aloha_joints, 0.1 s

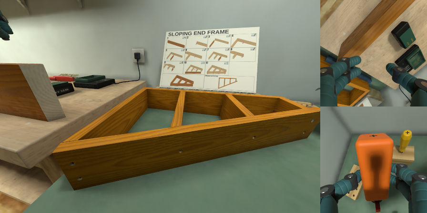R joints 109 91 -96 88 -113 89 25, 513 -599 256, 12 -64 -76, -98 2 -17, 35, tips 0 -24 144, 12 28 147, -12 28 147. L joints 129 97 -101 113 -81 76 70, 481 353 290, 35 1 -94, 82 49 31, 44, tips 0 31 145, 12 -30 147, -12 -30 147. Torso joints 456. Base. Head 0 25. Camera 199 0 234, 91 0 -42, 0 -100 0
[2.255, 1.700, -1.757, 1.974, -1.415, 1.318, 1.228, 0.35, 0.000, 0.031, 0.145, 0.012, -0.030, 0.147, -0.012, -0.030, 0.147, 1.898, 1.586, -1.673, 1.539, -1.972, 1.562, 0.441, 0.28, 0.000, -0.024, 0.144, 0.012, 0.028, 0.147, -0.012, 0.028, 0.147, 0.456, 0.000, 0.000, 0.000, 0.000, 0.435]

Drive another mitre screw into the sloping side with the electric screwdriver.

[2.255, 1.701, -1.757, 1.975, -1.414, 1.318, 1.227, 0.34, 0.000, 0.031, 0.145, 0.012, -0.030, 0.146, -0.012, -0.030, 0.147, 1.841, 1.478, -1.732, 1.464, -2.196, 1.511, 0.432, 0.16, 0.000, 0.009, 0.129, 0.012, -0.002, 0.135, -0.012, -0.002, 0.135, 0.456, 0.000, 0.000, 0.000, 0.000, 0.434]
